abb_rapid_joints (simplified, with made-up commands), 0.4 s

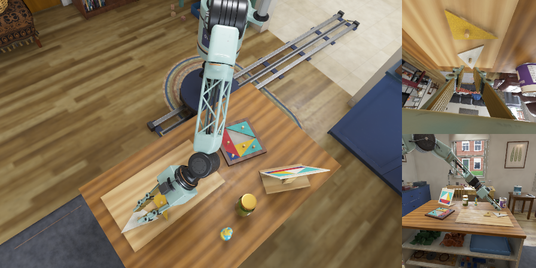R joints -24 69 60 115 -41 -76, 1163 291 83, 62 -37 -69, 52 86 -1, 32. Torso joints 172. Base. Camera 1285 527 1099, -46 -20 -86, -52 85 9
MoveAbsJ [-24.3,69.4,60.3,114.7,-40.9,-76.3], v10, fine, tool0;
g_MoveTo 31.6;
Set_torso [172.1];
Set_base [0.0,0.0,0.0];

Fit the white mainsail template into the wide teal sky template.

MoveAbsJ [-24.1,70.1,59.7,114.4,-40.7,-76.3], v30, fine, tool0;
Set_base [-0.1,0.1,0.0];
